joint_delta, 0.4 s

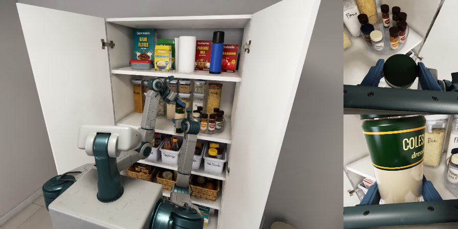R joints 56 -13 107 -158 87 -13, 715 -49 1477, 81 56 -17, 57 -82 -1, 63. L joints 87 -20 75 -159 111 -9, 702 -61 1591, 56 -57 -60, -72 -70 0, 61. Torso joints 885. Camera -310 -303 1903, 90 26 -35, 29 -96 2

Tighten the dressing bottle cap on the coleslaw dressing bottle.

R527581431749503451490 L515536449641496438490
